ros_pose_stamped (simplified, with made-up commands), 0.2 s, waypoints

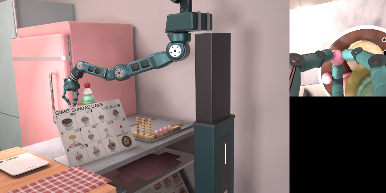R 740 185 239, 20 -12 -97, -69 -73 -5, 19, tips 0 -18 152, 15 9 152, -15 9 152. Base. Camera -756 1314 563, 62 -76 -16, -78 -63 -4
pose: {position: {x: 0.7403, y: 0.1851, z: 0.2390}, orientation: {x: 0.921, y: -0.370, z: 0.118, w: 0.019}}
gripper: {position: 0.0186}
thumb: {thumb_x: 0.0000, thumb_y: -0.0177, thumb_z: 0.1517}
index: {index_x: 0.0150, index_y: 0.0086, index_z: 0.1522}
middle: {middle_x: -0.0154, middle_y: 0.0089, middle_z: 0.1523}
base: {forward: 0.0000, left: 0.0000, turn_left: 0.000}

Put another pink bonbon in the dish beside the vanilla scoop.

pose: {position: {x: 0.7364, y: 0.1902, z: 0.2229}, orientation: {x: 0.922, y: -0.368, z: 0.119, w: 0.017}}
gripper: {position: 0.0031}
thumb: {thumb_x: 0.0000, thumb_y: -0.0132, thumb_z: 0.1502}
index: {index_x: 0.0125, index_y: 0.0054, index_z: 0.1509}
middle: {middle_x: -0.0122, middle_y: 0.0048, middle_z: 0.1502}
base: {forward: 0.0002, left: 0.0000, turn_left: 0.000}
